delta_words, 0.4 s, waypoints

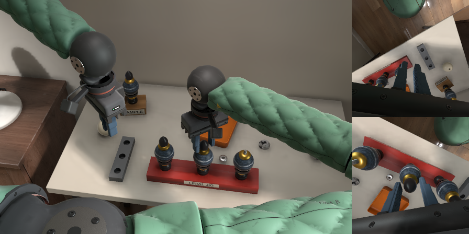R 57 760 641, 0 100 0, -89 0 -46, 36. L -168 631 587, 0 100 0, -62 0 79, 14. Base. Camera 913, -2 71 70, 100 2 0

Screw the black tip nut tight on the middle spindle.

R right 0 ccw 51 L right 0
